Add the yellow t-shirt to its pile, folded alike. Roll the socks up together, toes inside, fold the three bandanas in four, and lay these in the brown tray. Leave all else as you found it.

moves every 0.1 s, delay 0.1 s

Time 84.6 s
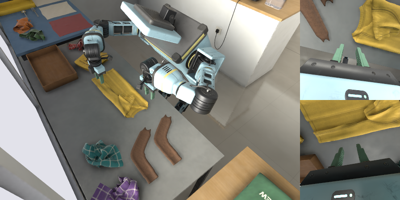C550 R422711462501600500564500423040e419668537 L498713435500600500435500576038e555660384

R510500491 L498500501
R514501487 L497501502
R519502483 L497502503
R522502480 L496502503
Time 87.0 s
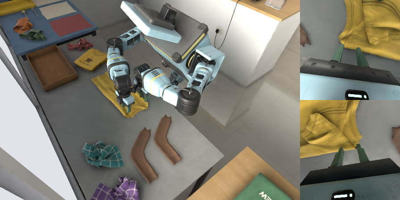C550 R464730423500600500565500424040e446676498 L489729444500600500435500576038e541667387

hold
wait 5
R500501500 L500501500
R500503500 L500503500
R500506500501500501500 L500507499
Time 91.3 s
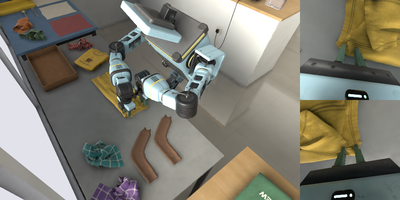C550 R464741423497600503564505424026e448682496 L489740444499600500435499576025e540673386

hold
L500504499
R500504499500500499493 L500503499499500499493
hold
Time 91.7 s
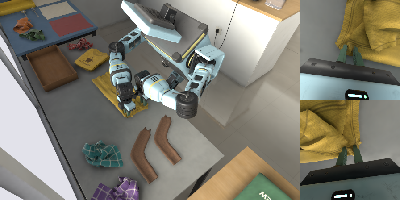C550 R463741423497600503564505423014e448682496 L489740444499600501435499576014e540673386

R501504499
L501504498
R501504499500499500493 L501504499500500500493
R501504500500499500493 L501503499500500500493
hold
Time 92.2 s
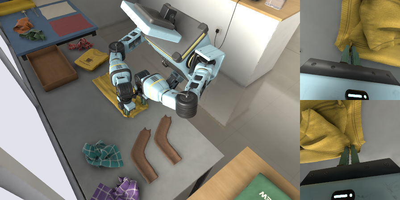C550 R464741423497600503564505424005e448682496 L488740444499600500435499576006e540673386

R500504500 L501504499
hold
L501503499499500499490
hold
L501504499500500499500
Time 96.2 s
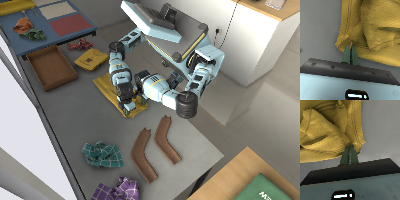C550 R464741423497600503565505424005e448682496 L489740444499600500436499576004e540673386

hold
L500503499
hold
hold
L501504499
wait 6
R500503500500500499500 L500502499
R500502499 L500501499
R501500499499501498500 L500498499
R501496500498501497500 L500494500500500499500
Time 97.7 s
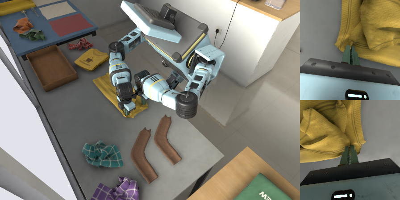C550 R464741423497600503565504424004e448682496 L489740444500600500435500576004e540673386

R500492501498500497495 L500490501
R499489501498500498500 L499488501499500499500
R499487501 L499487501
R499487501499500499500 L499487502499500499500
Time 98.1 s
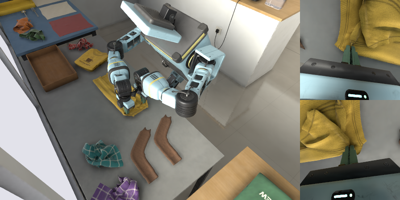C550 R464737423501600500564499423002e446681498 L488735444501600499436501576004e539671387

R499487501499500499500 L499487502499500498500
R498487502499500499500 L498487502
R498489503499500499500 L498489502499500499500
R499492502 L499492501
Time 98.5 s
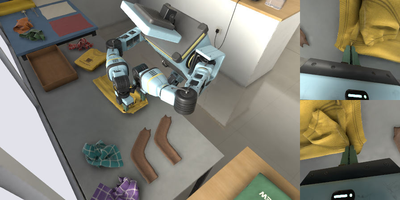C550 R463731424502600498564497423002e444679499 L488730445502600498436503576004e538668388

R499494501 L499494501
R500496500
L500499500
R500500500 L500499500
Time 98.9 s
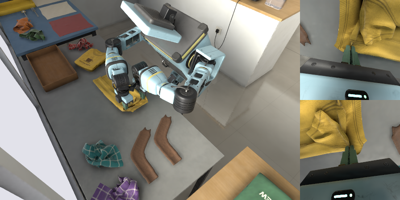C550 R463729424503600498564497423002e443678500 L487727445503600498436504576004e537666389

hold
hold
hold
R500499500499500499500 L500499500499500500500
R499497500 L500497501499500499500
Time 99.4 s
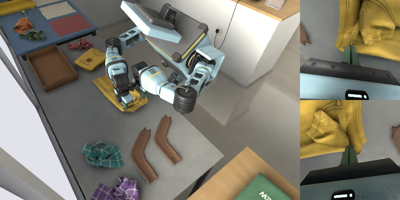C550 R463729424503600498564497423002e443677500 L487727445503600497436504576004e537666389

R499493501498500499500 L499494502498500498500
R499490502497500499500 L498491502498500498500
R498488504497500498500 L498488503497500498500
R497487504497499497500 L497487505496500498500
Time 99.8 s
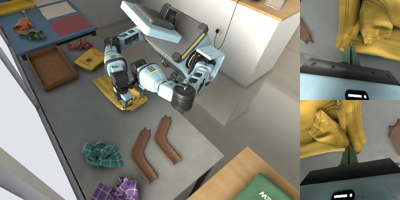C550 R462726425504600495564493423002e441677502 L487724446505600495436507576004e535664390

R495486505496499497500 L496487506496500497500
R495486506495500496500 L495487506496500497500
R495487507495500496500 L495487506495500496500
R495489507495500496500 L495488507495500496500
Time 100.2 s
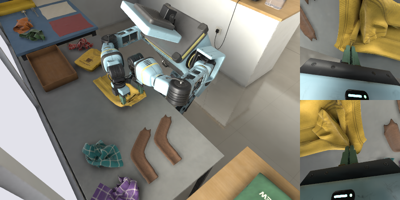C550 R460720427510599488564485424002e437676506 L485718448509599489436515576004e530660394

R494490508495500496500e487498516 L494489509495500496500e484489517
R493491509495500495500 L493490509495500496500e485487518
R494492509496499496500 L493492508495500496500
R495494507497499497500 L494494507497500497500
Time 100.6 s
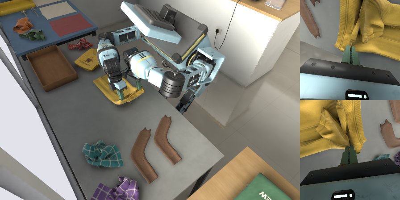C550 R457715431516597481562475426002e431675513 L482714451515597481437524574004e523655401

R496497504498500498500 L497497504498500498500
R498498502 L498498502
R499499501 L499499501499500500500
hold
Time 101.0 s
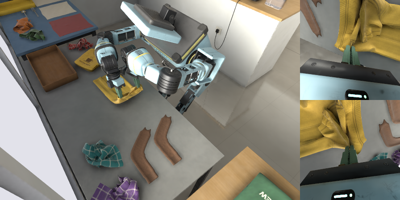C550 R456714432518596479562472427002e428676517 L481712453518596479438528573003e520653405

hold
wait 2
B500499500
B500496500
B501491500
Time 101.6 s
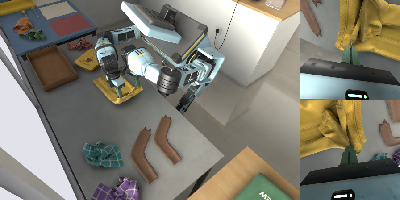C550 R455714433518596479562472427002e428676517 L481712453517596479438528573003e520653405

L499500501 B501485500
B501480500
R499500501499500499500 B501476500
R500500501 L500500501 B501472500
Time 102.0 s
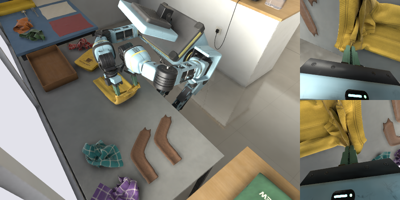C550 R451714438518596479562472427002e424676521 L476712459517596479438528573004e516653410

B502468500
B502466500
B502464499
B502464499
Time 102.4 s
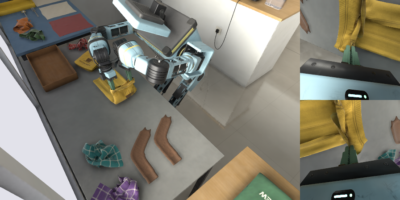C550 R442714449519596478562471427002e415676532 L467712470518596478438528573004e507653420

B502464500
B502466500
B502468500
B501470500
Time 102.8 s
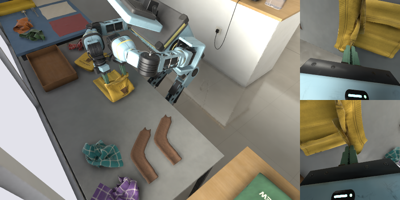C550 R432714461519596478562471427002e405676544 L457712482518596478438528573004e497653432

B501474500
B501479500
B501484500
B501489500
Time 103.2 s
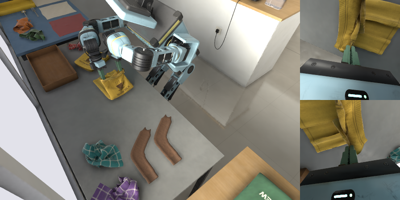C550 R425714469519596478562471427002e398676553 L450712490518596478438528573004e489653441

B500494500
hold
hold
hold
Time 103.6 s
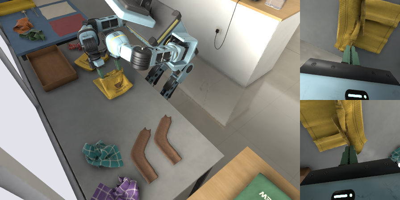C550 R424714471519596478562471427002e396676556 L449712492518596478438528573004e487653443

hold
hold
hold
hold
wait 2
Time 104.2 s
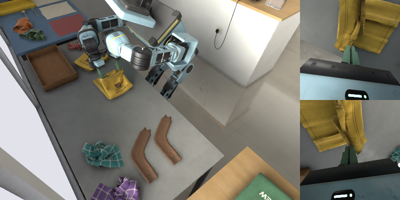C550 R424714471518596478562471427002e396676556 L449712491518596478438528573004e488653443

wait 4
R499501501 L499501501
R499502502499500499500 L498501502499500499500
R498503503498500498500 L497503503498500498500
R496504505497500498500 L496505505497500497500
R494506506496500497500 L495507507496500497500
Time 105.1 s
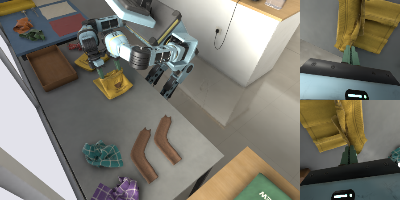C550 R423715472520595476561469427002e395678557 L448713492519595477439530573003e486654445

R494508507495500496500 L494507508495500496500
R494509508495500495500 L493508508495500496500e486496520
R494509508495500496500 L494509507495500496500e487491523
R495509507495500496500 L494510507495500496500e487495522
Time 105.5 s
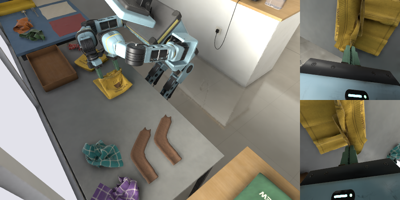C550 R420718475525592470559461430002e391683564 L445717496525592470441539571003e480654452

R495510506495500496500 L495510507495500496500
R495511506496500496500 L495511505495500496500
R495511505496500496500 L495511505496500497500
R496511505496499496500 L496511505496500497500e490501518
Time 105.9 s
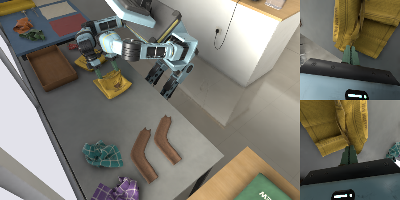C550 R418723477530588464557453432002e389688571 L443721498531588464443547567003e474654460

R496512505496499497500 L496512505496500497500e491496521
R497513505496500497500 L496512505496500497500e491500519
R497513504496500497500 L496513505496500497500
R497513503496500497500 L497513504496500497500e491516509
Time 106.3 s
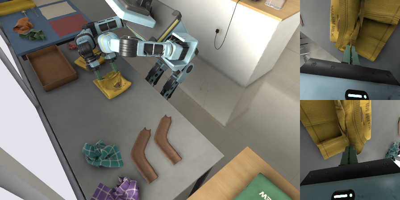C550 R416728480535584459555446436002e387694576 L441727500535584459446554564003e470654467

R497513503496500497500 L497513503497500497500e491521506
R498511503497500497500 L498511503497500498500e494520502
R499509502498500498500 L499509502497500498500e495518502
R499505501499500499500 L499506501e497512501
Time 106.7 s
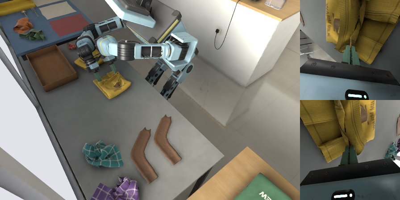C550 R415733481538581455552441438002e387699581 L440732502538581455448559562003e466662470

R499504500499500499500 L500504501e498509500
L500502500e499506499
hold
R500499500
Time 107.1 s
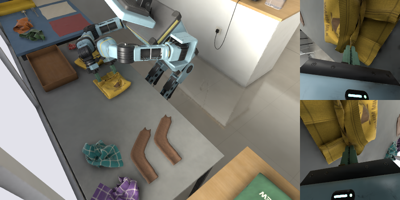C550 R415735481539580454552440439002e387701582 L440733502539580454448560561003e465666470

hold
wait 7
R499500501501500501500 L499500501
R499501502502500502516 L498501502502500501515e500495502
R498502504504500503500 L497502504504500503500e503493497
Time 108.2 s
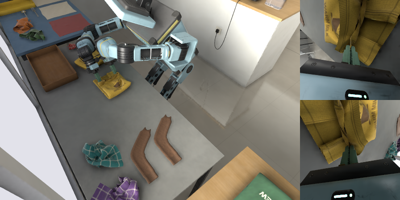C550 R414735481538580455552441439002e387701582 L439733502539580454448560561003e465666470

R496503505506500505500 L496502505506500505500
R494503506509500507500 L496503506508500507500
R493501507510500509500 L494503507510500509500
R492502509511501509500 L493502509512500509500
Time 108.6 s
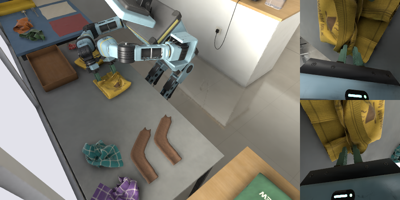C550 R413736483532587462556450434018e387697580 L438734504533586461444550566018e467664468

R491502511512501509500e500482490 L492502510512500509500
R490501512512500510500 L491501511511500509500
R490500512511500509500 L490501512510500509500
R490500513510500508500 L489500513510500508500
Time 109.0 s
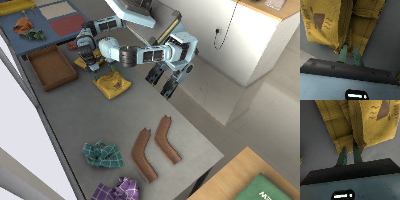C550 R409736488519595477562470427018e387690576 L434735508520595477439530573018e470665462

R489500513509500507500 L489500513509500507500
R490499512508500507500 L490500512508500507500
R491498510507500506500 L491499510507500506500e503500495
R493496508506500505500 L493495508506500505500
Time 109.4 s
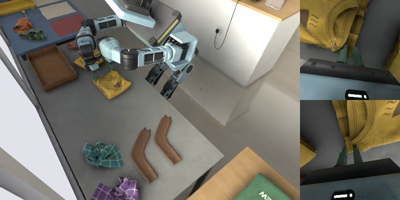C550 R405736493508599490564487424018e387686574 L430735514509599490436513576018e471667459

R495493506504500504500 L495492506504500503500
R497489505503500503500 L497489504503500503500
R497487504503500502500 L497487504503500502500
R498486502 L498486503503500502500
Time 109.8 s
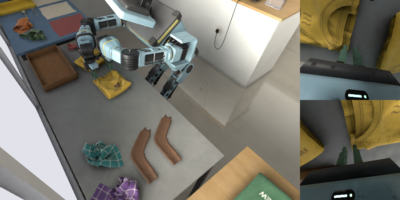C550 R402733496502600497564497424018e387683573 L427732517503600497436504576018e472666457

R499487501502500501500 L499487501
R500487501 L500487500501500501500
R501487499 L500487500
R501488499 L501488499
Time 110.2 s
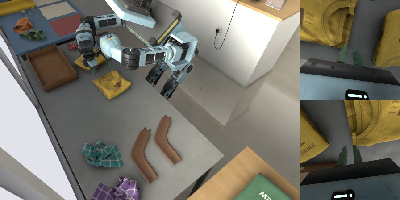C550 R402727497500600500565500424018e388680572 L427726517500600500436500576018e473664456

R501488498 L501488498
R502488498e502489496 L502488498
R502488497e502490496 L502488497
R502490497 L502490497
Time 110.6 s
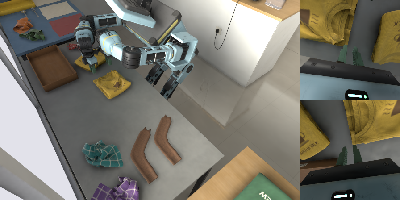C550 R402722496500600500565500424018e388676571 L427721517500600500436500576018e474661456

R502493498 L502493497
R501494498 L502494498
R501497499 L501497499
L500499500
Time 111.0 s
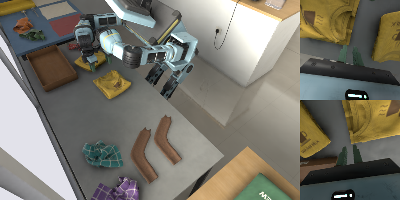C550 R403718495501600500565500424018e389674569 L428717515500600500436500576018e475659455

hold
R500500500 L500500500
hold
R500500500500500500526 L500500500500500500495
R500500499500501501500 L501500499500501500500
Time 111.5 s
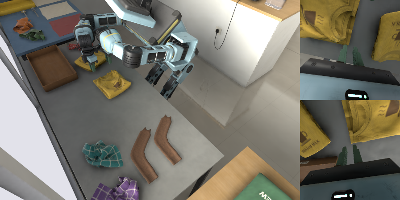C550 R403718495501600500565500424018e389674569 L428717515500600500436500576018e475659455

R499500498500503501500 L502500498500503500500
R497499497500505500500 L503500496500506500500
R495499495500508500500 L505500495500508500500e504498495
R495499493500510500500 L506500494500511500500e506497493
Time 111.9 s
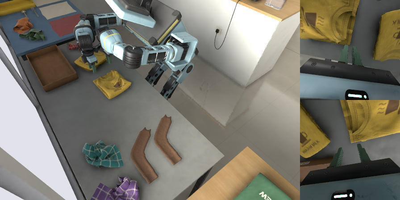C550 R403718494500600500561500421044e389674569 L429717515500600500439500579013e476659454

R494499492500512500500 L507500492500514500500
R493498492500513500500 L508501491500515500500
R494498492499514500500 L508500491500515500500
R494499493499514501500 L508501492500515499500
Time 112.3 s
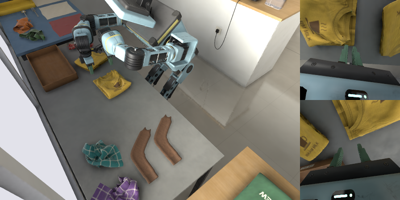C550 R400717491500600500547500412044e391674566 L432717511500600500456500590013e479659450

R494499493500514501500 L508501492500515499500
R495499493500513500500 L508501492500515500500
R496499493500513500500 L508500491501516500500
R496499494500514500500e503496496 L507501492500516500500
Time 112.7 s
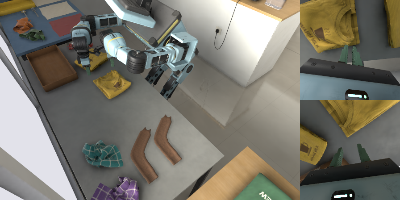C550 R398717488500600500527500404044e392673563 L436717508500600500477501597013e482661446

R496499494500514500500e503496496 L507501492500515500500
R496499494499514501500e503496494 L508501492500515500500
R497500494500514501500 L508501492500515500500
R497500495500514500500 L507502492500515500500
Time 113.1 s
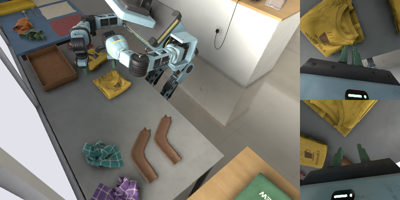C550 R396717485500600500507500400044e393672561 L439717504500600500501500600013e485663442

R498501496500514500500 L507503491500515499500
R498499496499515500500 L508503491500515499500
R499499495499515500500 L509504491500515500500
R498500495500515500500 L509505491500515500500
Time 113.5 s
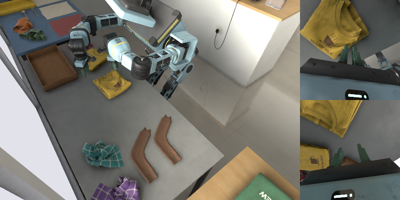C550 R395717483500600500485500401044e394672559 L442718501501600500523500597013e488665439

R498500496500515500500 L508506491500515500500
R499500496500515500500 L508507492500516500500
R500500496499515500500 L507508492500516500500e507505493
R501500496499516501500 L505509494500515500500e506502494
